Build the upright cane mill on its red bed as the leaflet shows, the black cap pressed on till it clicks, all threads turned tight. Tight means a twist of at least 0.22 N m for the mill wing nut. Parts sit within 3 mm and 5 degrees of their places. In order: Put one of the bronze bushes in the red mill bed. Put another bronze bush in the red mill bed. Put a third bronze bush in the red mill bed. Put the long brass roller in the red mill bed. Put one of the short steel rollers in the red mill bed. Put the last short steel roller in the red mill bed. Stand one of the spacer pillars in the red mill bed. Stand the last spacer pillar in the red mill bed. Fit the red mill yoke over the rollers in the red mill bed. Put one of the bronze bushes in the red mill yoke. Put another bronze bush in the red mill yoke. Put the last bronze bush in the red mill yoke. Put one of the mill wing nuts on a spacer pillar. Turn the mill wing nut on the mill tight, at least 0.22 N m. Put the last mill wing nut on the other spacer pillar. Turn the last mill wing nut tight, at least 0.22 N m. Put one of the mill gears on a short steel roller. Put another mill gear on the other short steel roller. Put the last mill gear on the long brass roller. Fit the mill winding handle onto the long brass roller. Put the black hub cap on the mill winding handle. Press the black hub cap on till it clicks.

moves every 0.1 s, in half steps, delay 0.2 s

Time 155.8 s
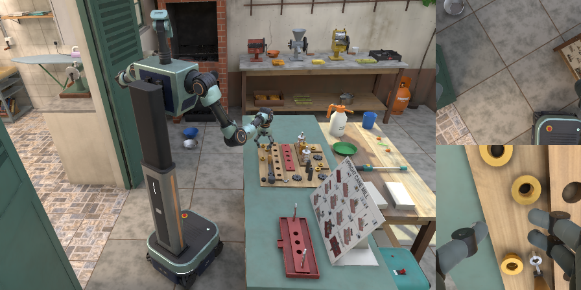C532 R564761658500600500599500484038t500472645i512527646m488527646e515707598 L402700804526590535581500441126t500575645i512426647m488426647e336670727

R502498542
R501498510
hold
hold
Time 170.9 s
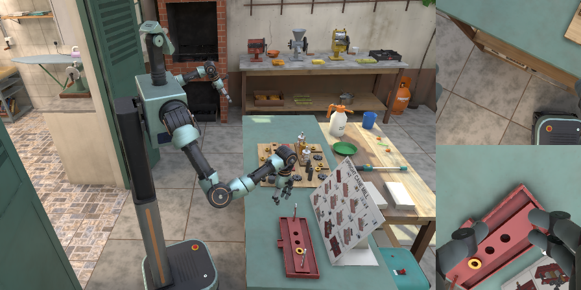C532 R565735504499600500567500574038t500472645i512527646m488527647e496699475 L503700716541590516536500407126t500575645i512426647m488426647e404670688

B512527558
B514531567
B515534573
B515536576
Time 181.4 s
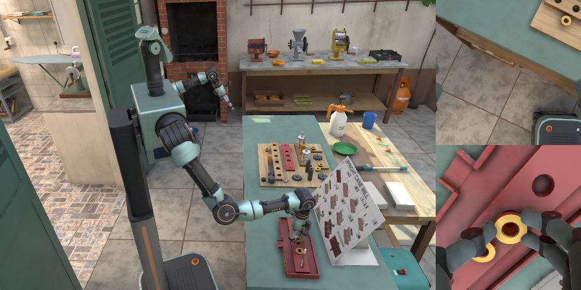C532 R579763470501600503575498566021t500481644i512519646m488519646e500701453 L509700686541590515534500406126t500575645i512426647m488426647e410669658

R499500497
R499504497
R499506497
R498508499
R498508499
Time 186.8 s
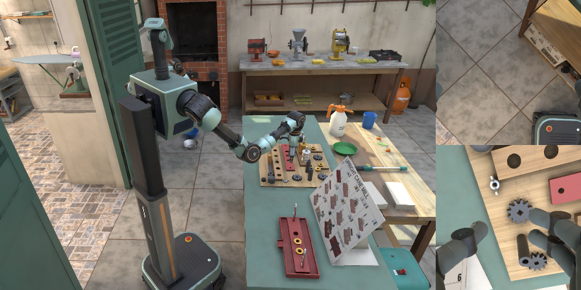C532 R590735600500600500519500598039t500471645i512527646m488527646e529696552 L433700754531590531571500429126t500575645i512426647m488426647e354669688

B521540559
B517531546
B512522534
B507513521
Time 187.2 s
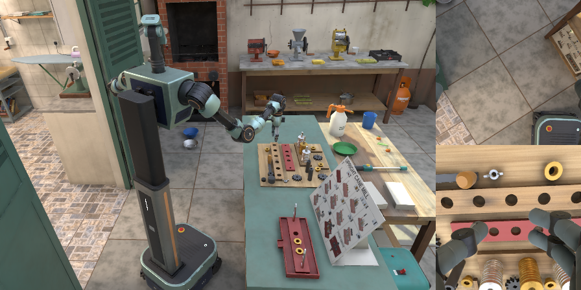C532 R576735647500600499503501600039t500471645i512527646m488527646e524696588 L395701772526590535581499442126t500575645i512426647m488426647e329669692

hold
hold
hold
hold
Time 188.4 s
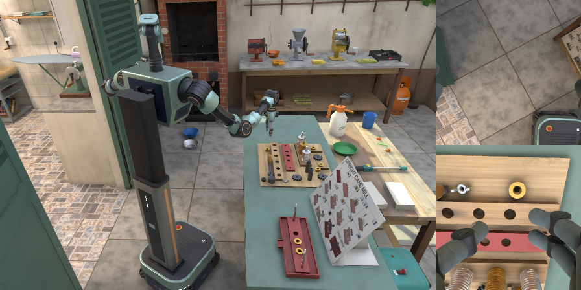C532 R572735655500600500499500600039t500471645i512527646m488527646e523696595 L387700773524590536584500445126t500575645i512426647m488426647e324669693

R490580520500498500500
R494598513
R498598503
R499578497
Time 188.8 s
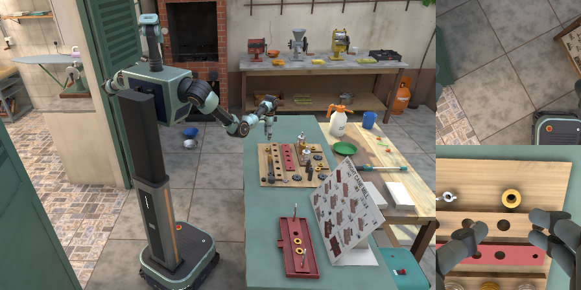C532 R571747658500600499498501600039t500471645i512527646m488527646e520697598 L387700774524590536584500445126t500575645i512426647m488426647e324670693

R500544496
hold
hold
hold
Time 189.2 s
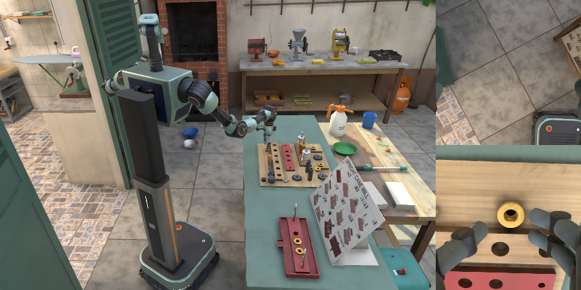C532 R571761659500600500498500600039t500471645i512527646m488527646e517698600 L387700773524590536584500445126t500575645i512426647m488426647e324669693

hold
hold
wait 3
R498516499
R498536499
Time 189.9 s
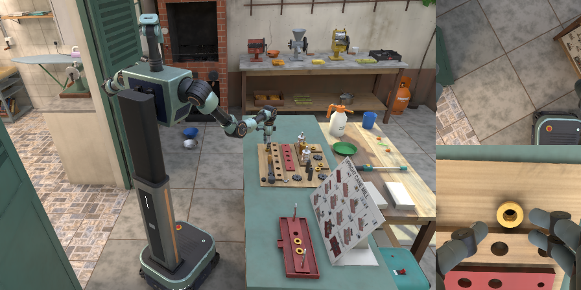C532 R571761659500600500498500600039t500471645i512527646m488527646e517698600 L387700773524590536584500445126t500575645i512426647m488426647e324669693

R498538499502498501500
R501528498
R501514498
R499506497
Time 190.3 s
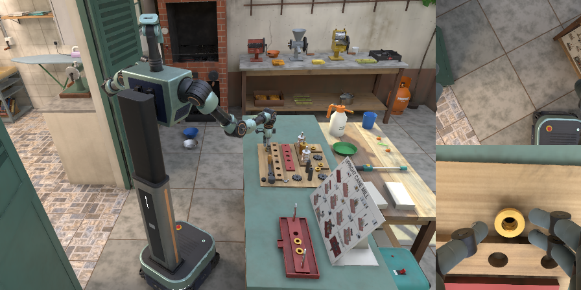C532 R571767659500600500497500600039t500471645i512527646m488527646e517698601 L387700773524590536584500445126t500575645i512426647m488426647e324669693

hold
Rt500503500i500496500m500496500
Rt500511500i500489500m500488500
Ri500489500
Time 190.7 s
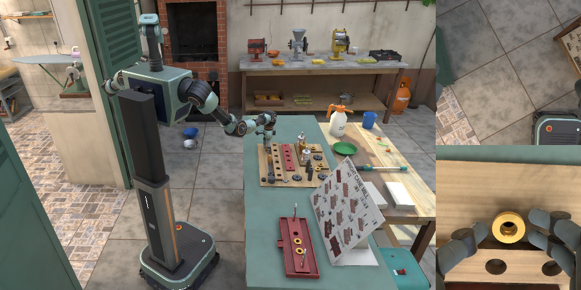C532 R571769659500600500497500600039t500471645i512527646m488527646e517698601 L387700773524590536584500445126t500575645i512426647m488426647e324669693

Rt500503500i500499500m500499500
Rt500508497i500495498m500495498
Rt500521490i500486494m500485493
Rt500531483i500475489m500475488
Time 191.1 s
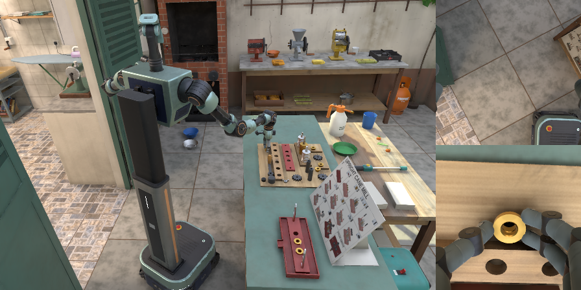C532 R571769659500600500497500600027t500477646i512521647m488521647e517698601 L387700773524590536584500445126t500575645i512426647m488426647e324669693

Rm500475489
R499496497t500525489i500478492m500478492
Rt500520492i500482494m500481494
hold
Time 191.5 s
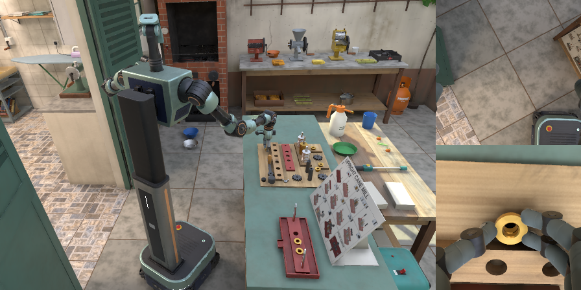C532 R571769659500600500497500600021t500481644i512520646m488520646e517698601 L387700773524590536584500445126t500575645i512426647m488426647e324669693

Rm500481493
hold
R499494497
R499474497500502500500
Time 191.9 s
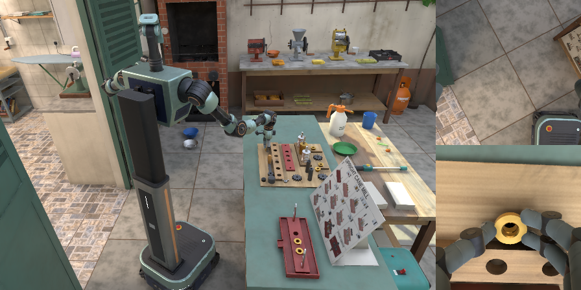C532 R571769659500600500497500600022t500480644i512519646m488519646e517698601 L387700773524590536584500445126t500575645i512426647m488426647e324669693

R500450496500504500500
R504426493501508498500
R505412489503510499500t500523490i500482493m500480492
R510406480503512499500t500526488i500479492m500478491
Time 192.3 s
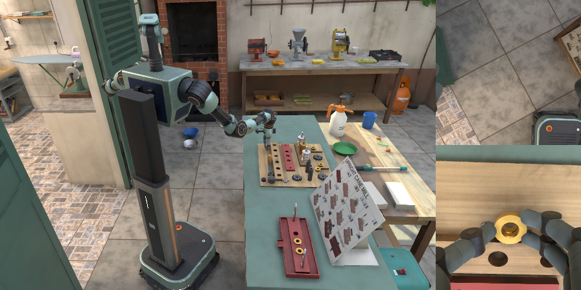C532 R571764659500600500499500600022t500480644i512519646m488519646e517698600 L387700773524590536584500445126t500575645i512426647m488426647e324669693

R517408468502514501500t500529485i500477490m500475489
R526414455502514501500t500530484i500475489m500474488
R533424443502512501500
R540448433500512500500
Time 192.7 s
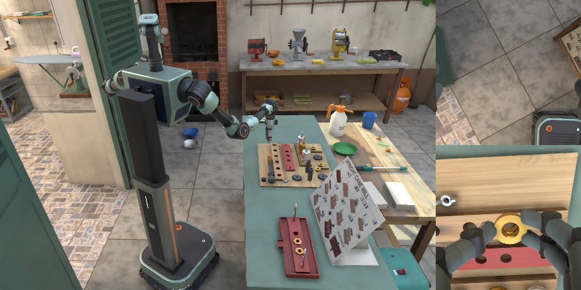C532 R574743654501600502509498600022t500481644i512519646m488519646e523697592 L387700773524590536584500445126t500575645i512426647m488426647e324669693

R543464428502512501500
R536480435502510501500
R528488452502508501500
R514496474500504500500
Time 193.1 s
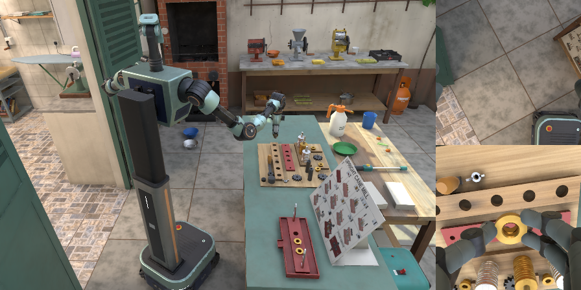C532 R581734643501600503516497599021t500481644i512519646m488519646e529693582 L387700773524590536583500445126t500575645i512426647m488426647e324669693

hold
hold
R498498499
hold
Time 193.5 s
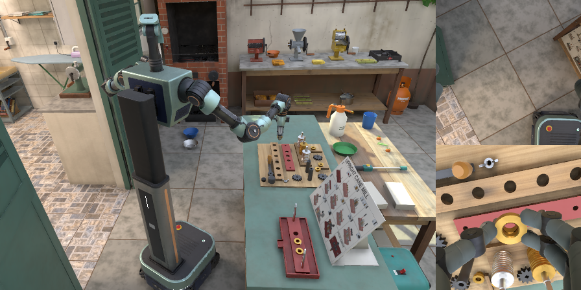C532 R585733636501600503520497598021t500481644i512519646m488519646e532691577 L387700773524590536584500445126t500575645i512426647m488426647e324670693

hold
hold
R498498496
hold
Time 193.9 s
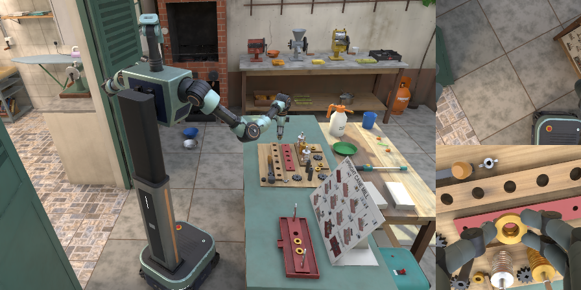C532 R585733636501600503520497598021t500481644i512519646m488519646e532691577 L387700773524590536584500445126t500575645i512426647m488426647e324669693

hold
R499498497
hold
B499498497
B494493487
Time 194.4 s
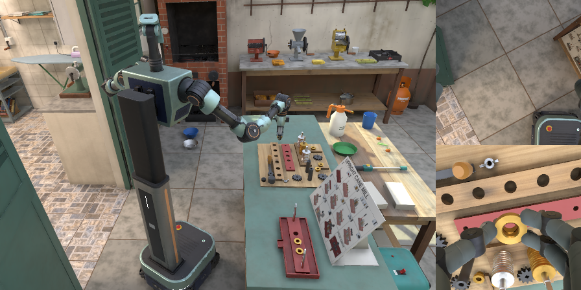C532 R585733636501600503520497598021t500481644i512519646m488519646e532691576 L387700773524590536584500445126t500575645i512426647m488426647e324670693

B487485473
B479476458
B473469445
B469465436
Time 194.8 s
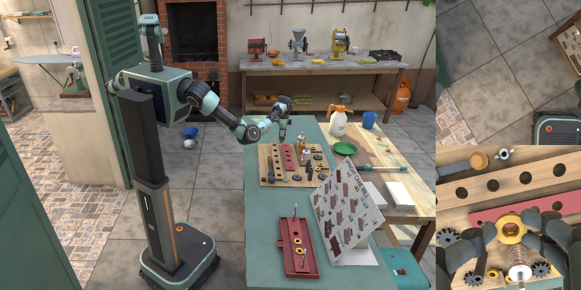C532 R588732619501600502527497596021t500481644i512519646m488519646e532691561 L401701770527590534579499439126t500575645i512426647m488426647e333669692

B464461428
B463459426
Rt500524489i500479491m500478490 B462458423
Rt500520492i500483493m500481492 B464461425
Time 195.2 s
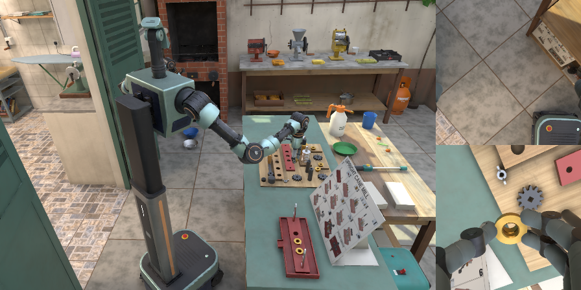C532 R595733569501600503543497590021t500481644i512519646m488519646e530691529 L437700749532590530568500427126t500575645i512426647m488426647e352669688

B466464430
B469467438
B475472449
B481478459
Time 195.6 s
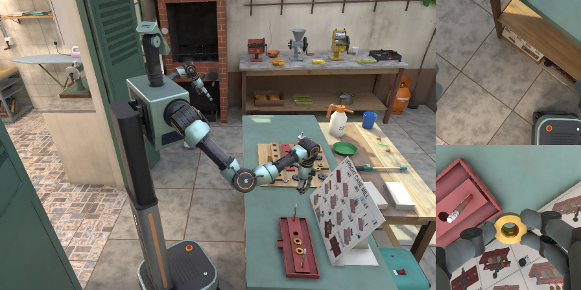C532 R591733509502600503561497579022t500480645i512519646m488519646e518691483 L474700719538590522551500414126t500575645i512426647m488426647e379669677

B488486474
B495494489
hold
hold
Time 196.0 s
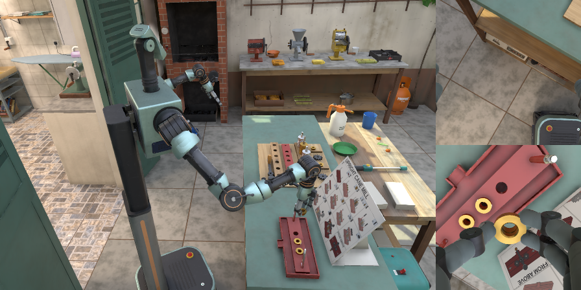C532 R584733481502600503569496573022t500480645i512519645m488519646e508691460 L489699702540590518542500409126t500575645i512426647m488426647e393670668

hold
hold
hold
hold
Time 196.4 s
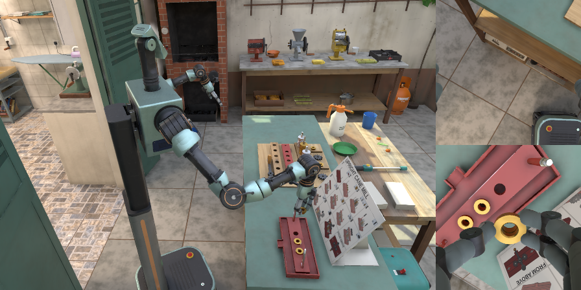C532 R584733483502600502569497573022t500480645i512519645m488519646e507691459 L489701704540590518542499409126t500575645i512426647m488426647e393670668

hold
hold
hold
hold
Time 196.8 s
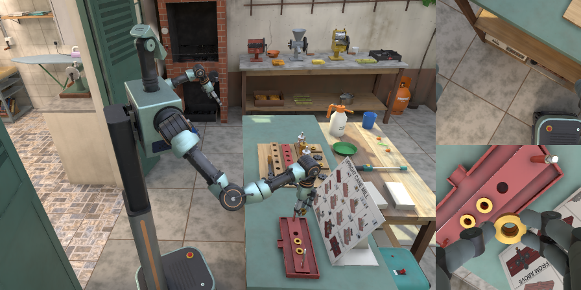C532 R584733482502600502569497573022t500480645i512519645m488519646e507691459 L489700703540590518542500409126t500575645i512426647m488426647e393669668

R487520499
R479546499
R479576499499500502500
R487594499497500501500
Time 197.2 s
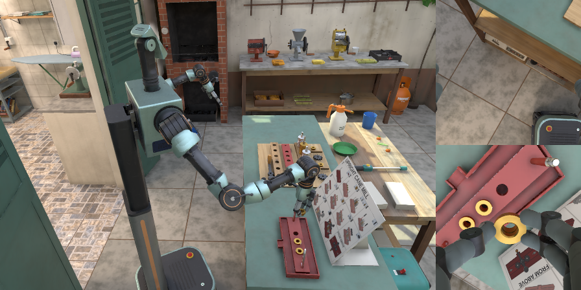C532 R582737482502600502569497573022t500480645i512519645m488519646e505692459 L489700703540590518542500409126t500575645i512426647m488426647e393669668

R493596500497502501500t500523490i500483494
R494586501t500526487i500480492m500478491
R497564501499500502500t500529485i500478491m500476490
R497546498t500531484i500476490m500475489
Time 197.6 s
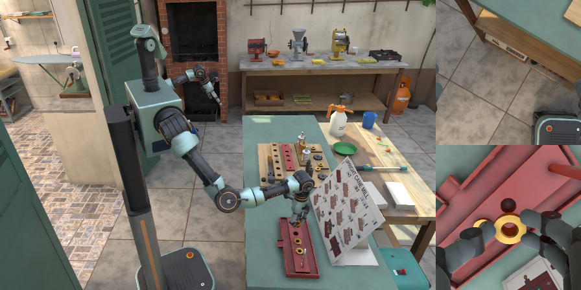C532 R580754482501600501569499572022t500480645i512519646m488519646e502696462 L489700703540590518542500409126t500575645i512426647m488426647e393670668

R498520499t500530484
R497506498t500528486i500478491m500476490
Rt500522490i500483493m500481492
Rt500521491i500484494m500482493
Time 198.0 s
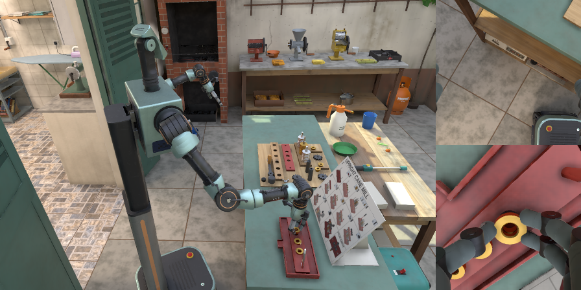C532 R580763482500600500569500572021t500480644i512519646m488519646e502698466 L489700703540590518542500409126t500575645i512426647m488426647e393669668

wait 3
R500496500
hold
R498498499
hold
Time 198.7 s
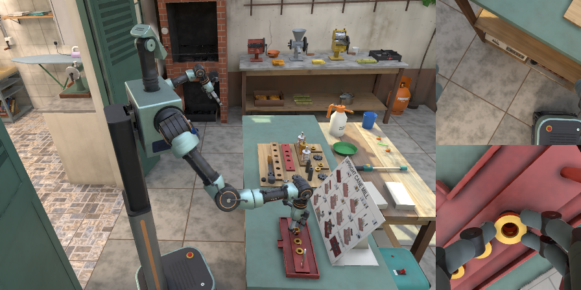C532 R580763483501600500569499572022t500480644i512519646m488519646e502698466 L489700703540590518542500409126t500575645i512426647m488426647e393670668

hold
R499500497
R498504496501500498500
R497506498
R497508498
R498510499
